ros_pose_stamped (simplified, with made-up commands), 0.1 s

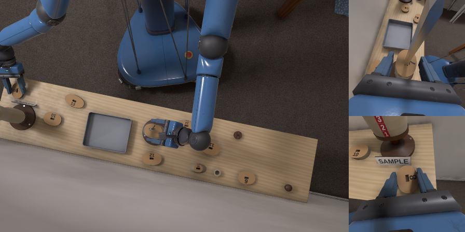R 282 -658 21, 76 -9 -64, -12 -99 0, 50. L 537 -81 168, -26 -72 -64, -94 34 0, 65. Base. Camera 596 -7 1389, -9 1 -100, 12 99 0
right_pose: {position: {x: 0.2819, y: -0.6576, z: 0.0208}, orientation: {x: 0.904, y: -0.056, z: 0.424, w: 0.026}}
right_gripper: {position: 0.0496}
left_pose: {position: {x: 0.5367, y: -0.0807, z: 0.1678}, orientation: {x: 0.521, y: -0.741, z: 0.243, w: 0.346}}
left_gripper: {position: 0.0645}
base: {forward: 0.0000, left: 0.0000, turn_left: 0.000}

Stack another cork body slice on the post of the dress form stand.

right_pose: {position: {x: 0.2834, y: -0.6556, z: 0.0362}, orientation: {x: 0.904, y: -0.053, z: 0.423, w: 0.027}}
right_gripper: {position: 0.0330}
left_pose: {position: {x: 0.5405, y: -0.0626, z: 0.1801}, orientation: {x: 0.524, y: -0.738, z: 0.246, w: 0.346}}
